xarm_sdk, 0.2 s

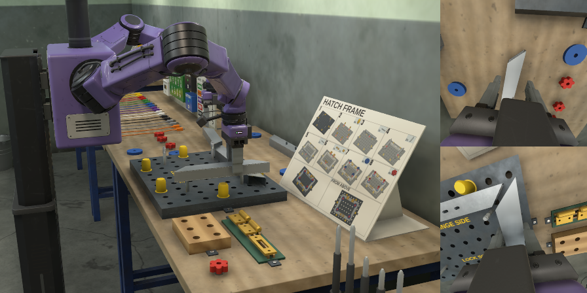R 426 -218 925, 1 -1 -100, -5 -100 1, 40. L 539 338 915, 0 -1 -100, -99 10 0, 54. Base. Camera -29 -1551 1384, 28 92 -27, 95 -30 -1
right.set_servo_cartesian([425.8, -218.3, 924.7, 179.7, -0.5, -3.0])
right.set_gripper_position(360)
left.set_servo_cartesian([539.1, 338.4, 914.6, -179.9, -0.6, -95.8])
left.set_gripper_position(487)
base.move(0.0, 0.0, 0.0)

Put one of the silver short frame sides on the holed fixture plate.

right.set_servo_cartesian([417.1, -201.3, 919.0, 180.0, -0.1, 1.7])
right.set_gripper_position(273)
left.set_servo_cartesian([541.7, 365.8, 888.8, -180.2, -0.1, -96.5])
base.move(-0.2, 0.0, 0.0)
